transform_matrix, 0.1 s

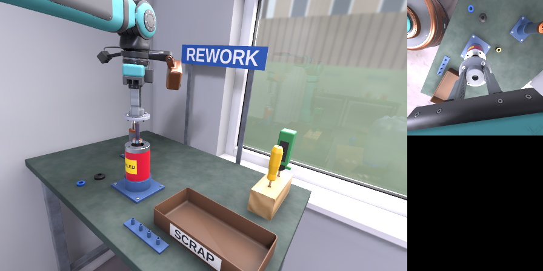R 541 404 1035, 0 0 -100, 35 94 0, 37. Camera 415 -178 1168, 49 81 -32, 87 -49 9
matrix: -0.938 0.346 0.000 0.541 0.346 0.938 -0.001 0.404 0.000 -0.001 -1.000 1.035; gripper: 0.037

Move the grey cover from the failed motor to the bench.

matrix: -0.939 0.345 0.001 0.548 0.345 0.939 0.000 0.407 -0.001 0.000 -1.000 1.035; gripper: 0.000
